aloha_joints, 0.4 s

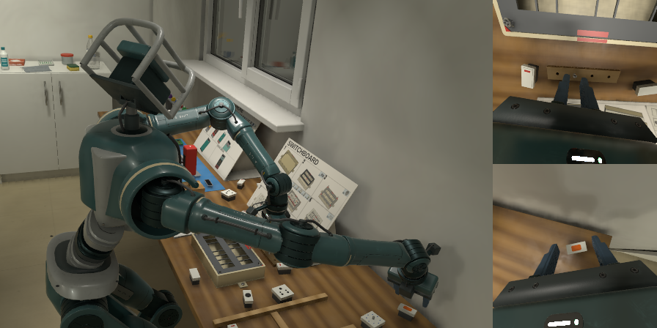R joints 86 46 -101 41 -60 53 -42, 667 -438 70, 47 24 -85, 46 -89 0, 62. L joints 106 -7 -125 78 -63 59 64, 440 -70 44, 0 1 -100, 16 99 1, 20. Torso joints 270. Base. Camera -194 -1115 814, 41 83 -38, 91 -41 9
[1.853, -0.130, -2.190, 1.366, -1.099, 1.034, 1.109, 0.19, 1.499, 0.800, -1.771, 0.709, -1.048, 0.927, -0.732, 0.57, 0.270, 0.000, 0.000, 0.000]

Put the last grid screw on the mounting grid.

[1.798, -0.133, -2.189, 1.350, -1.152, 1.028, 1.124, 0.16, 1.496, 0.800, -1.770, 0.709, -1.047, 0.925, -0.734, 0.57, 0.271, 0.000, 0.000, 0.000]
